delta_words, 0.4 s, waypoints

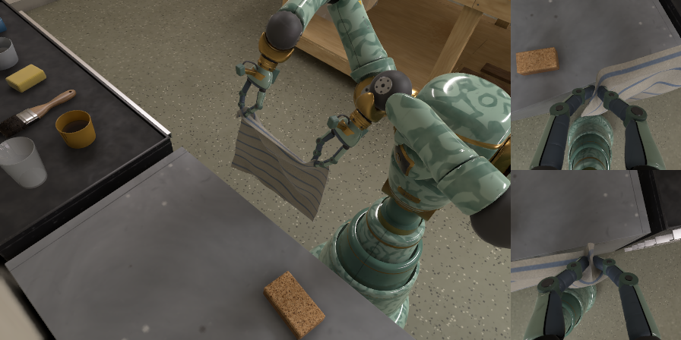R -3 523 575, -41 85 -33, -62 0 79, 0, tips 0 -11 97, 0 0 97. L 135 523 443, -59 76 -25, -38 0 92, 0, tips 0 5 97, 0 -4 98. Camera 1651, 3 78 62, 100 -4 0

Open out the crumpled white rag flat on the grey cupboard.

R left 37 down 51 near 38 tipleft 1 close 1t500512495i500485491 L left 37 down 50 near 39 cw 1 tipleft 1t500488494i500517491
